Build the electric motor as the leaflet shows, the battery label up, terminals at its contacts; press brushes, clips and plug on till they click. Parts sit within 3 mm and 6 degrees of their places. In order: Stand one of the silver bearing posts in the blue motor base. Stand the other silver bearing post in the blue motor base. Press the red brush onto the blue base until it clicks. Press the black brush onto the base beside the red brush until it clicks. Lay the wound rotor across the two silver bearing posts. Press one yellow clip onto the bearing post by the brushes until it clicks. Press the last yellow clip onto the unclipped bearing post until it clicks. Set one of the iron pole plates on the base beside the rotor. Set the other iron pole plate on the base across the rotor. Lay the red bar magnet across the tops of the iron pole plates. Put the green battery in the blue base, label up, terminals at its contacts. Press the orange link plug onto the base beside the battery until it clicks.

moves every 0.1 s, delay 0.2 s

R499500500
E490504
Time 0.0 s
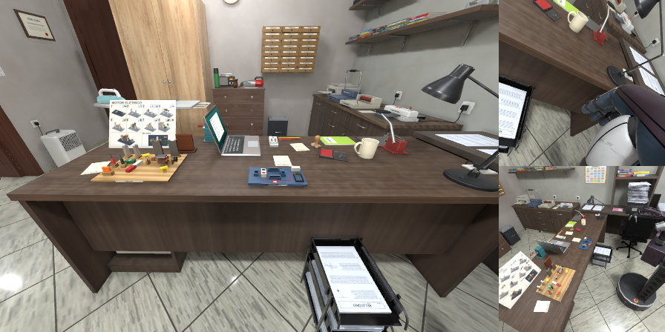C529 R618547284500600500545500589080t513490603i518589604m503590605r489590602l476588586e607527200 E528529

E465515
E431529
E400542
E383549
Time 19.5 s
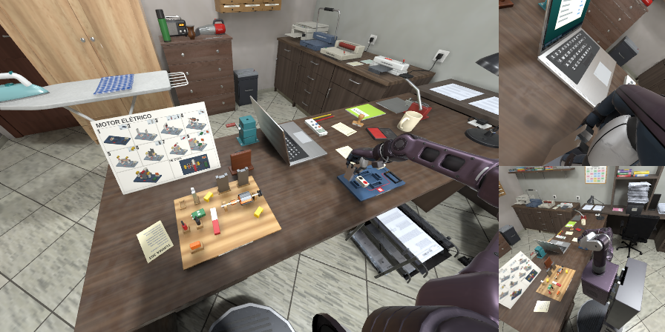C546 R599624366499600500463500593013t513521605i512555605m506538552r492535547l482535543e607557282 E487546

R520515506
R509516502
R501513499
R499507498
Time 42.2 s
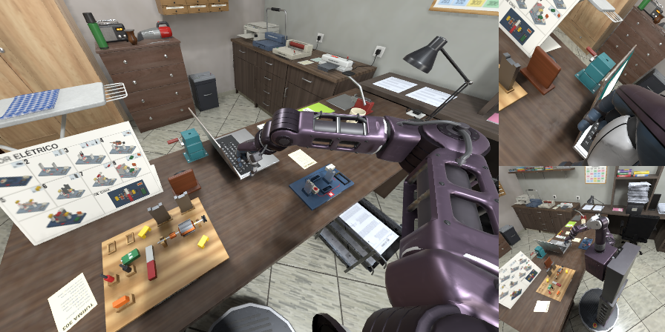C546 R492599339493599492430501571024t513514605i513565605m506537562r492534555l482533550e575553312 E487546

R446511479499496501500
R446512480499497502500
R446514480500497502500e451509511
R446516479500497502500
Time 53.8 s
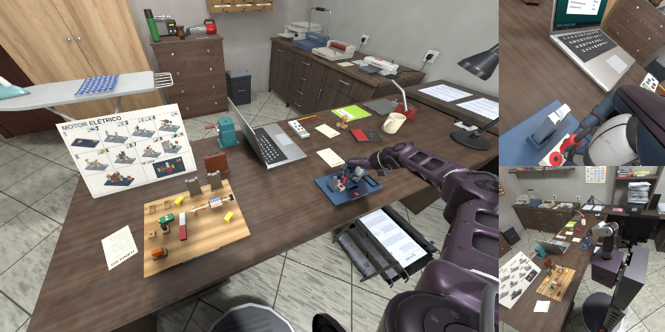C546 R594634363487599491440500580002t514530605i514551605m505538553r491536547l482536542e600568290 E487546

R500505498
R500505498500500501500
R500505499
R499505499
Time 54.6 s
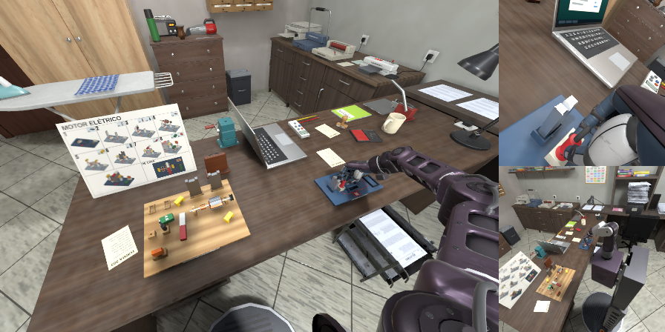C546 R595639362486599491441499580002t514530605i514551605m505538553r491536547l482536542e599571290 E487546

hold
hold
R499499499
hold
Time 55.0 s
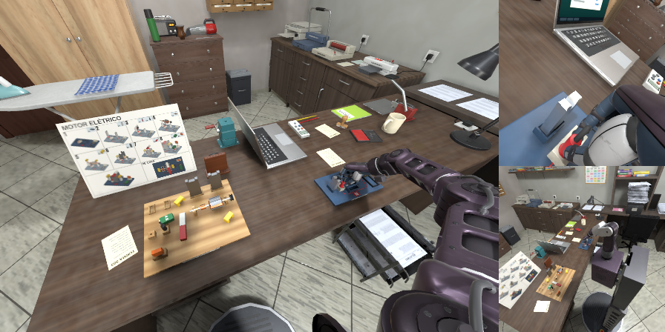C546 R595640363486599491440499580002t514530605i514551605m505538553r491536547l482536542e599572291 E487546

hold
R499499499502500500500
R500499499504500501500
R500499498505500502500
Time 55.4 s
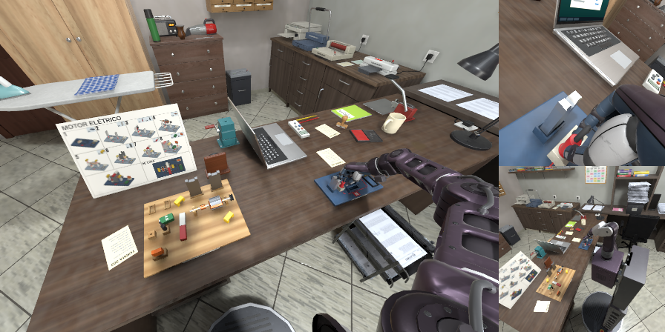C546 R595640363486599492440498580002t514530605i514551605m505538553r491536547l482536542e599572290 E487546

R500499498505499502500
R500499499504500502500
R500498499503500502500
R499498499502500501500
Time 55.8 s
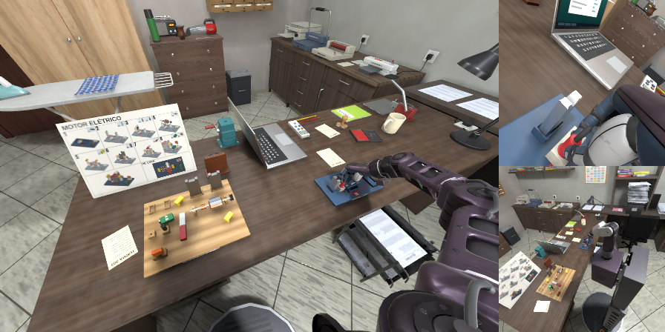C546 R595640363484599498440492580002t514530605i514551605m505538553r491536547l482536542e600572288 E487546

hold
hold
hold
R498499499503500500500
R498499499505500500500e503504492
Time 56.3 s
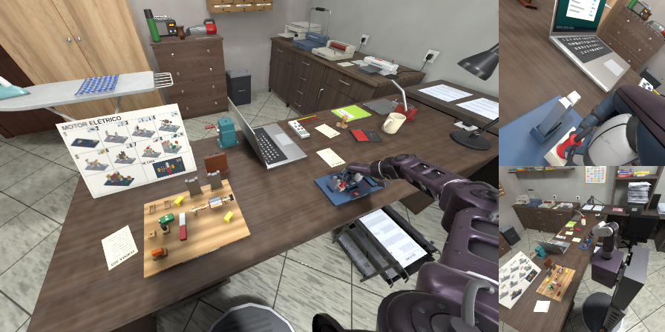C546 R595640362483598500440490580002t514530605i514551605m505538553r491536547l482536542e601572288 E487546

R499499499506500500500e504505491
R499500499506500500500
Rt500512496
hold
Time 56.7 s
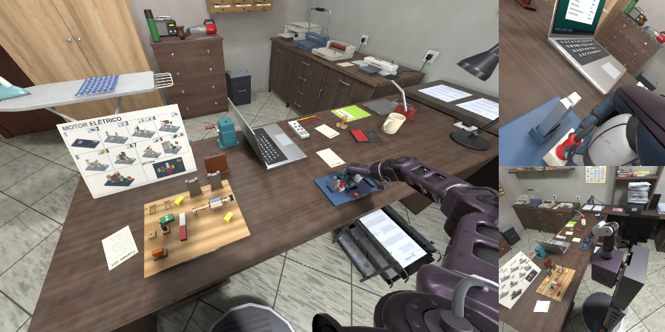C546 R595640363483598506440485579002t514530605i514551605m505538553r491536547l482536542e603574285 E487546

hold
Rt500515495i502485495
Rt502524489i504477489m500500501l500499501
R498501500t503528486i505473486
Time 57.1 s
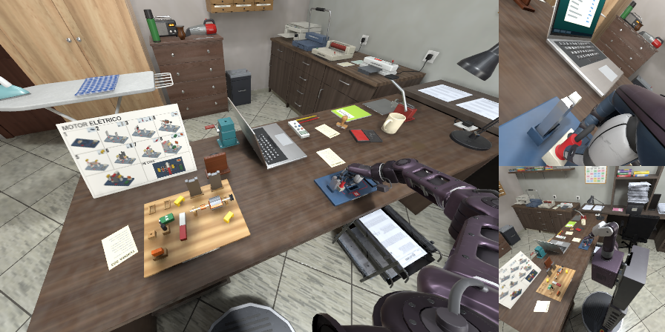C546 R595640363483598508440483578002t514530605i514551605m505538553r491536547l482536542e603574284 E487546

R498503500t503528486i505472486
R498505500m500500499
R498505500e497509500
R498506500i505472485l501501499
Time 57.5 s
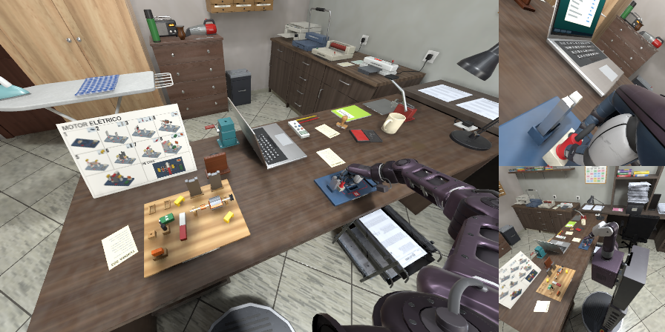C546 R595641363483598508440483578000t514531604i513551605m506538554r491536547l481535543e602574285 E487546

R498508500500500501500
R498510500
R498511500
hold
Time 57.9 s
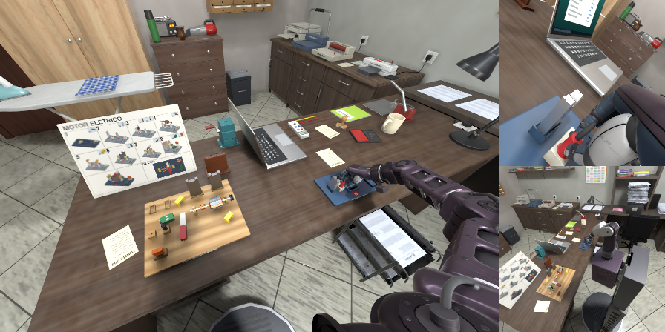C546 R595641363482598509441482579000t514532604i514551605m506538552r491536547l482535543e602576285 E487546

hold
R497506501
R497503501
R497500501
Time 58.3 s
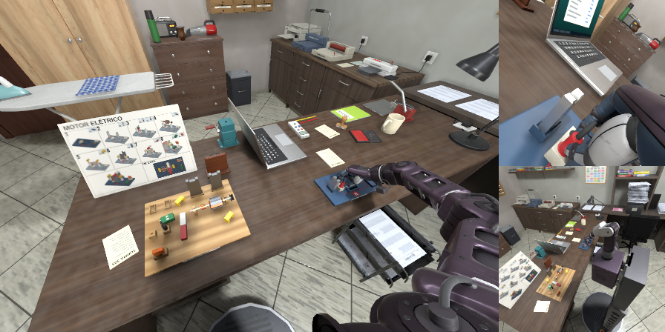C546 R596642363482598509441481578000t514532604i514551605m506538552r491536547l482535542e602577286 E487546

R497498500
R497498500
hold
hold
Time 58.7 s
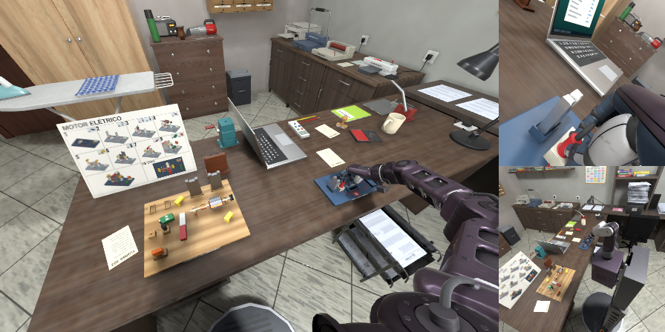C546 R595641363482598508441482578000t514532604i514551605m506538552r491536547l482535542e602576284 E487546

R498498500t501515494i502485494
Rt501500500i500499500
R498497500t500498500i500502500
R498495500t500497500i500504500
R498489500t500492500i500508500m500500502r500500501l500499501
R499482500t500491499m500497504r500498505l500498504
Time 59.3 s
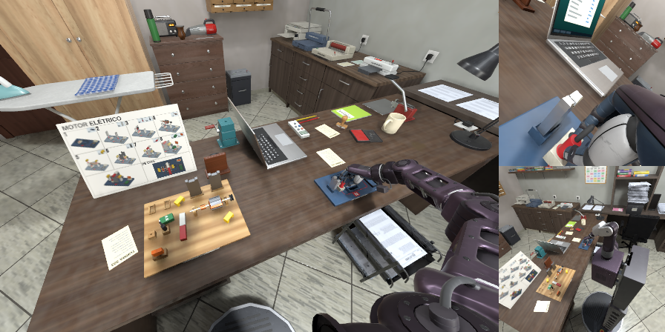C546 R595641363482598508440482578003t513529605i513552606m506538552r491536547l482535542e603575284 E487546

R499475499i500503500m500498506r500499503l500499503
R497472498t500497500m500499506r500498505l500499505
R488475496m500500505r500499504
R477481493499499499500m500501504r500499504
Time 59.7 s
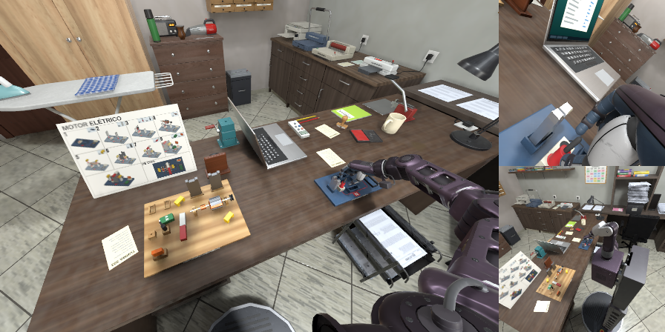C546 R595633363482598508441482578015t513520604i513559606m506536557r492535551l482534546e605570281 E487546

R463485490t500501500m500500502r500500502l501499502
R453488487499498500500r500500501l500500501
R447490486499498500500m500500501r500500501
R443492485499498500500l500500501
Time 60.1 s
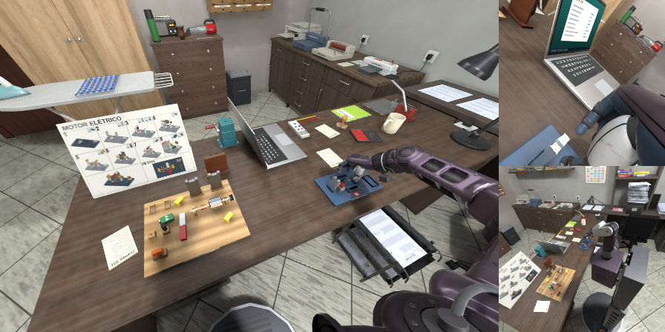C546 R584626360483598507440484578015t513520604i513558605m506536562r492534555l482533549e609565277 E487546

R443493485499498500500
R442494484498497500500
R443495485498497500500
R442495485498497500500
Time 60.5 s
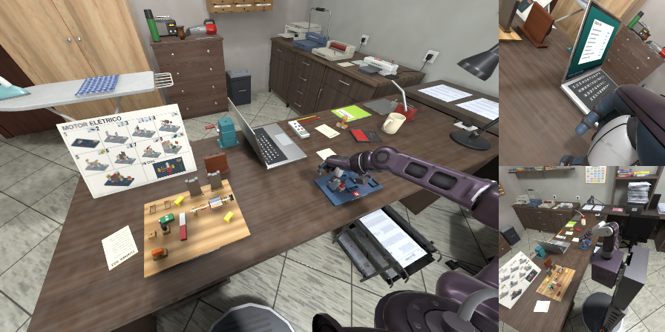C546 R565623355483598506438485577014t513520604i513558605m506536562r492534555l482533550e609564276 E487546

R442496485498497500500
R443497485498497499500
R442497485498497499500
R442497485498497499500
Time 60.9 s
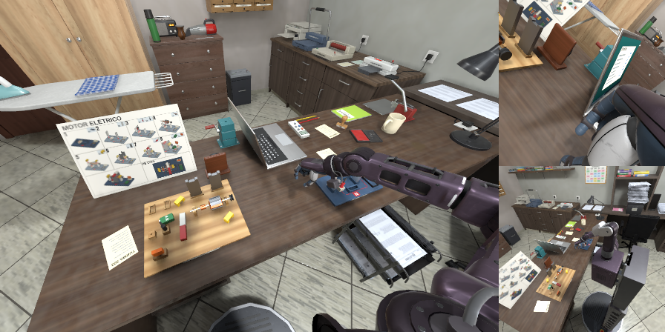C546 R540621347484599502434488574014t513520604i513558605m506536562r492534556l482533550e605567283 E487546

R443497485498497500500e477511528
R443498485498496500500e473513529
R442498484498496499500e469515530
R443499484498497499500e465517529
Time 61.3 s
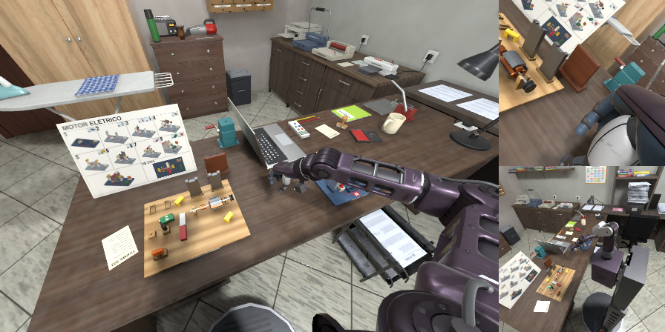C546 R517620341485599499430490571014t513520604i513558605m506536562r492534556l482533550e596573294 E487546

R443499484498497499500
R443499485498497499500
R443500485498497499500
R443500485498497499500
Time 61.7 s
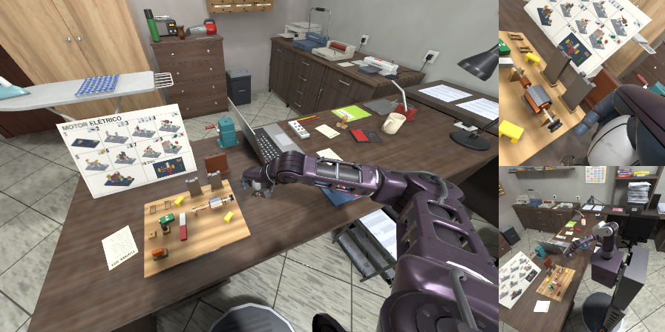C546 R495620335487599495427494568014t513520604i513558605m506536562r492534556l482533550e580580305 E487546

R443500484499497499500
R442500484499497499500e447507517
R443501484499497499500e446505513
R444502484499497500500e446504509
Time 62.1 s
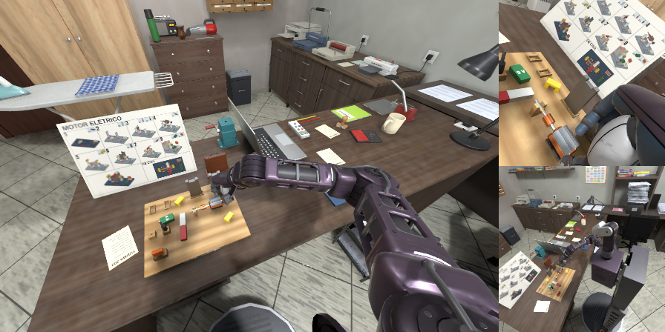C546 R472620329488599492424497565014t513520604i513558605m506536562r492534556l482533550e559584313 E487546

R443503484499497500500
R444503484499498500500
R446503485499498499500
R451505486
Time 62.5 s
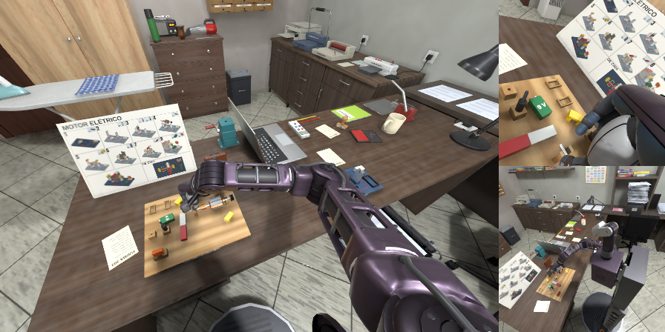C546 R449621322490599489421499562014t513520604i513558605m506536562r492534556l482533550e537586315 E487546

R461508489500499500500
R473511492
R486513496
R495514498
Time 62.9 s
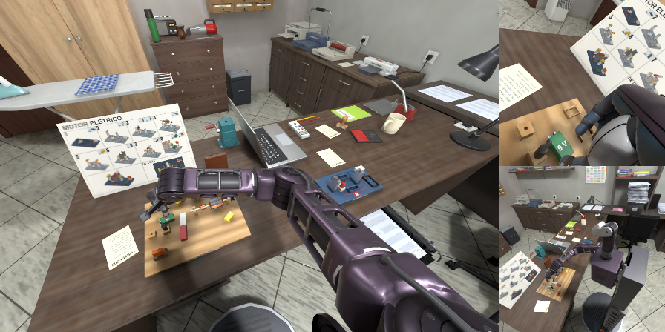C546 R432624317491599488420501560014t513520604i513558605m506536562r492534556l482533550e521587312 E487546

R500510499
hold
R500500499
hold
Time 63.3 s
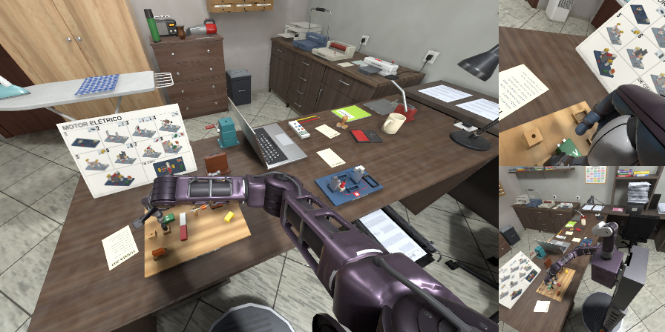C546 R429628317491599488420500560014t513520604i513558605m506536562r492534556l482533550e520589311 E487546

hold
hold
hold
R501500499
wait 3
R500508499499499500500
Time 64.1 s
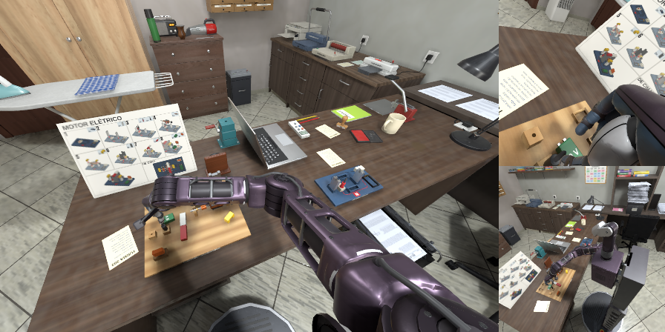C546 R430628317491599488420500560014t513520604i513558605m506536562r492534556l482533550e520589311 E487546

R500516499
R501523499e502509496
R500525499e501509495
R500523499
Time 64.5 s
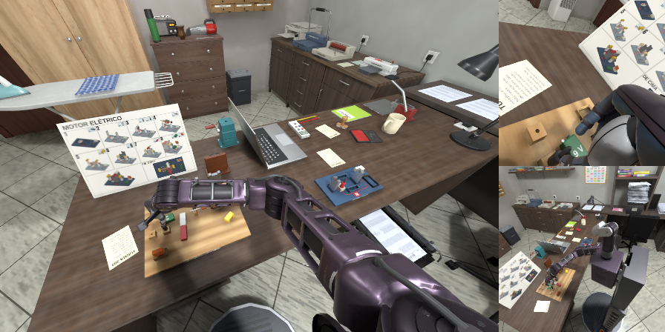C546 R430632317491599487420500560014t513520604i513558605m506536562r492534556l482533550e521591310 E487546

R500518499
R500511499
hold
hold
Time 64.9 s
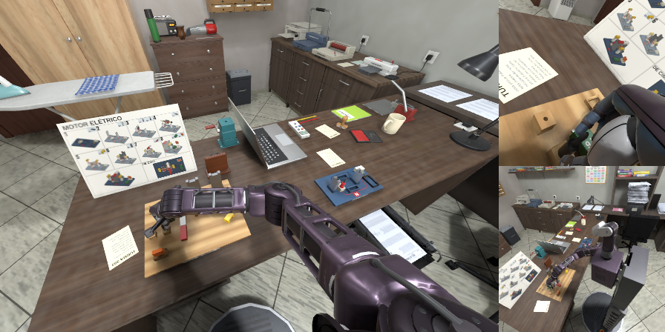C546 R430642317491599487420500560014t513520604i513558605m506536562r492534556l482533550e521595308 E487546

hold
Rt500504500i500495500
hold
Rt500504500i500495500
Rt499504500i500495500
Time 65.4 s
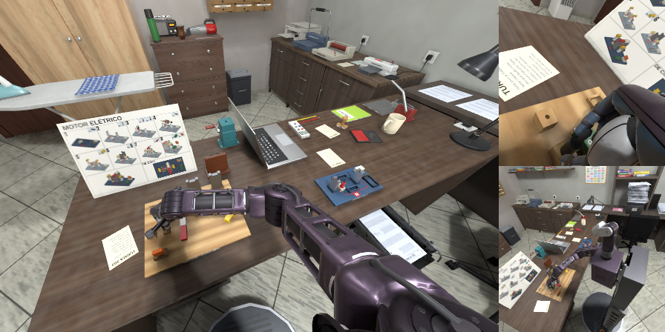C546 R430642317491599487420500560010t513523604i513555606m506536562r492534556l482533550e521595308 E487546

Rt499504500i500495500
Ri500494500
Rt500504500i501494500
Rt501503499i501496498
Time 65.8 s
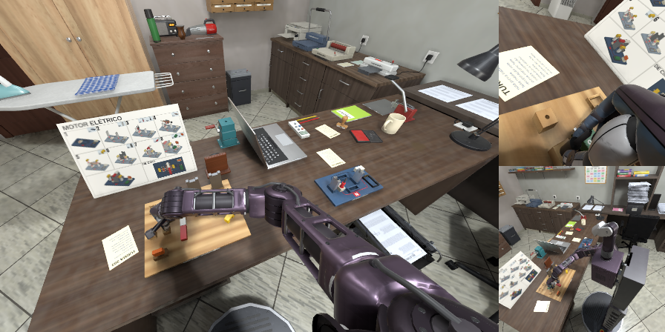C546 R430642317491599487420500560004t512526605i513550606m506536562r492534556l482533550e521595308 E487546

Rt501508498i501492497m500500498r500500498l501500499
Rt502512496i502489495m500500497l501500498
R499495499t501512496r500500497
R499488499t501513496i502488496m500500497l501500498
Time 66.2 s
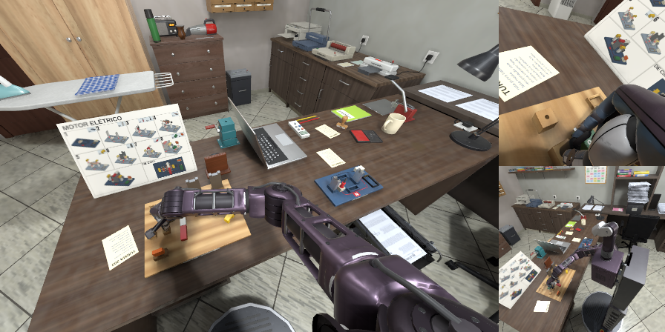C546 R430642317491599487420500560003t513527604i513549605m506536561r492534554l482533549e521595308 E487546

R501481500t501512496m500500497r500500498l501500498
R503479500r500500498
R510480504499501501500m500500497r500500498l500500498
R522483508499502501500
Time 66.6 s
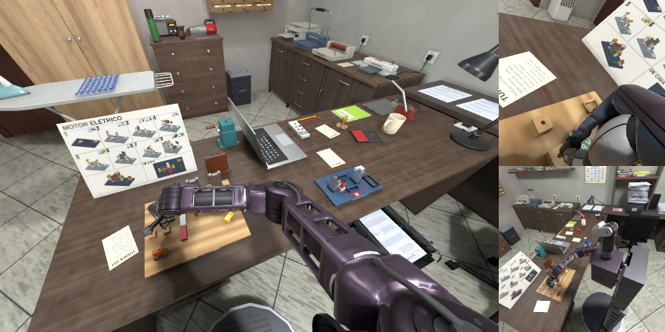C546 R430636317491599487420500560002t513528604i513549606m506536557r492534552l483533547e521593310 E487546

R535487513500502501500m500500497r500500498l500500498
R545489516500503502500e545493509
R551490518500504502500
R553490519500505501500m500501499r500501498l500501499
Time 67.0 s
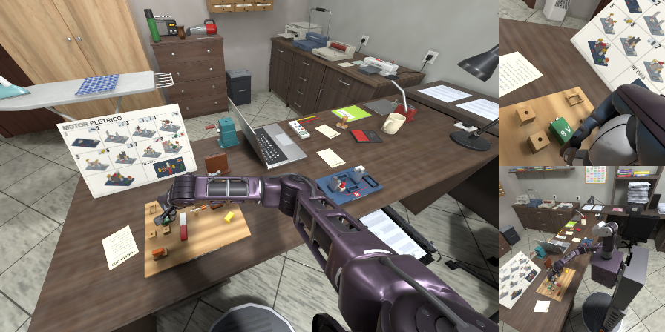C546 R443630322488598487422499562002t513528604i513549606m506537554r492533550l482533545e534591313 E487546

R554491519501506501500
R553493518501507501500
R554494518501509500500
R553495518501510500500
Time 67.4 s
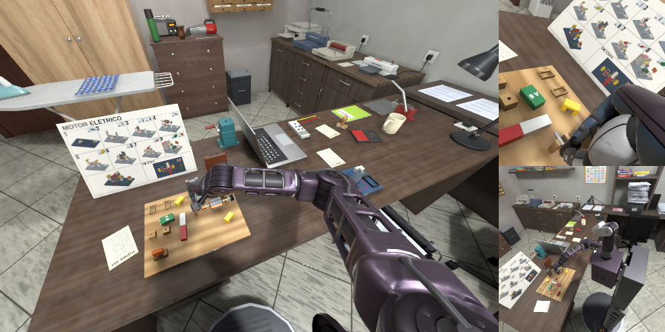C546 R464626330485598489427496569002t513528604i513549606m506537553r492534548l482534544e556588313 E487546

R554496519501511500500m500500499r499501499l500501499e546489486
R553496519501513500500e544486485
R553496519501514500500e540487483
R553496519500516500500
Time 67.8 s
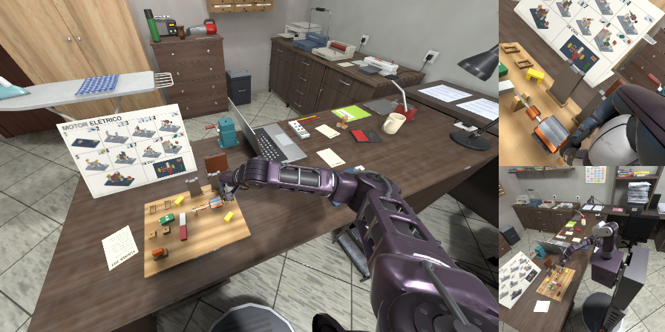C546 R486625338483598493439495579002t513528604i513549606m506538553r491535547l482535543e574584307 E487546

R553497520500517500500
R553497521500518500500
R552497521500518499500
R552497522500519499500
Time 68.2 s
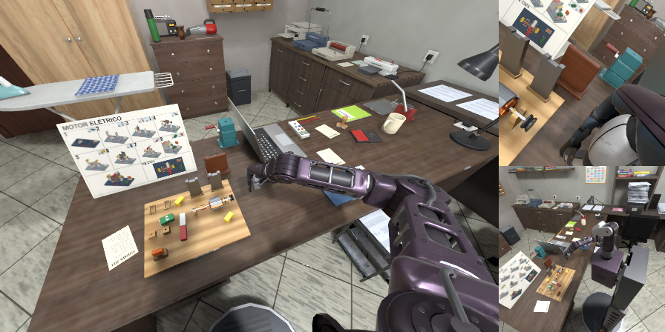C546 R507623347481598498459494591002t513528604i513549606m506537553r491535547l482535543e588580300 E487546

R552497521499519499500
R552496522499519499500
R552497521499519499500
R552498521499519499500e513488489
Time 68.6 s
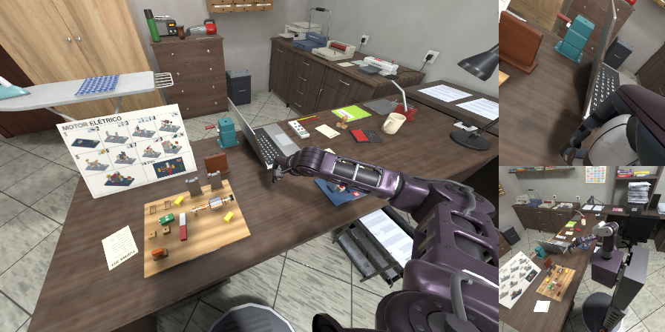C546 R529622356482598501484496599002t513528604i513549606m506537553r491535547l482535543e596576293 E487546

R552499520499518499500
R553499520499517499500
R554500518499516499500
R555501516499515499500
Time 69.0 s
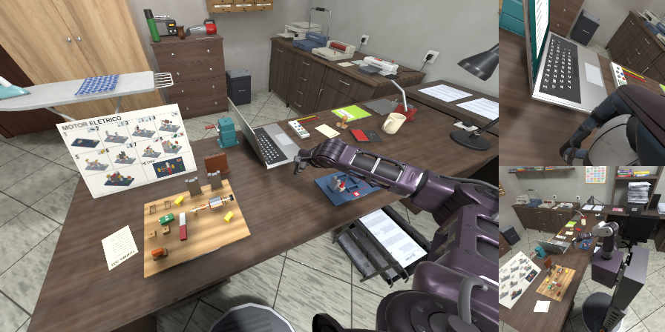C546 R550621365483598504509498600002t513528604i513549606m506537553r491535547l482535543e600572289 E487546

R555504513498515499500
R556506509498514499500
R553510503499511499500
R552514498500510500500
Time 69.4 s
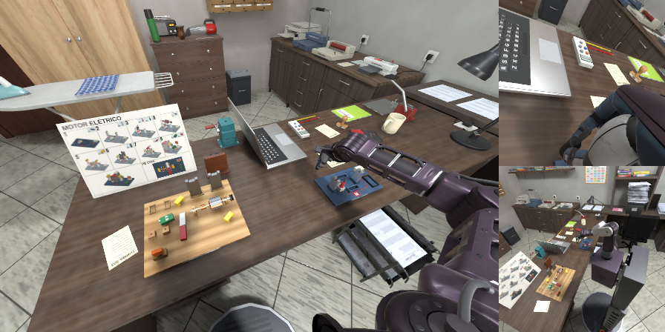C546 R572623371485599504529500596002t513528604i513549606m506537553r491535547l482535543e603570286 E487546

R543516493500507500500
R532518491500505500500
R518517492
R506516495
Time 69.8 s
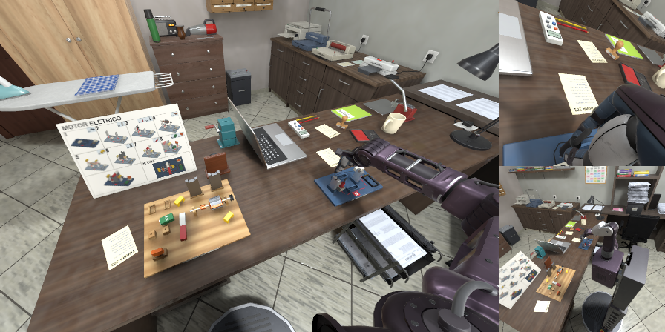C546 R590629369485599506539501592002t513528604i513549606m506537553r491535547l482535543e605569282 E487546

R501513498
hold
hold
hold
